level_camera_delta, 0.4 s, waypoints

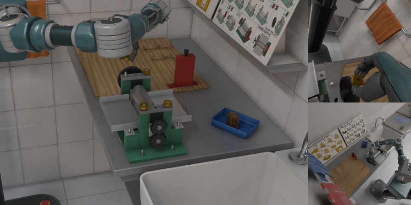R -61 670 1449, -1 100 1, -88 -1 48, 22, tips 14 28 124, 24 65 125, 6 64 125, -10 43 56, -22 42 51. Base. Camera 1739, 3 51 86, 100 -6 0

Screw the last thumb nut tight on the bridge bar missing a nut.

R501500491499464500485t501515496i499493498m500491497r500500500l500500500 B500500500
